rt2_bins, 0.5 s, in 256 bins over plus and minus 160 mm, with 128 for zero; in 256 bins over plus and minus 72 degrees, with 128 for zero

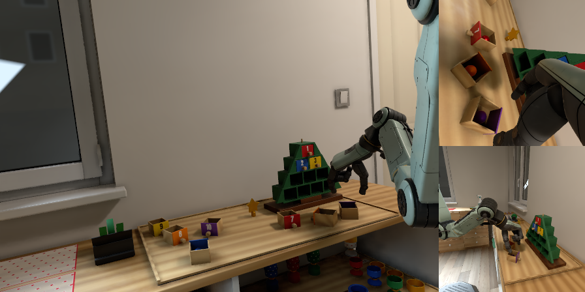R 122 -543 99, -8 -30 -95, 95 -31 2, 45, tips 19 12 149, 20 100 150, 8 52 90, -13 49 80. Base. Camera 372 508 391, 16 -98 -10, -98 -15 -10

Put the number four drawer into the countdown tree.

0 129 130 119 125 131 145 155 128 128 128 128 128 128 128 128 128 128 128 128 128 128 128
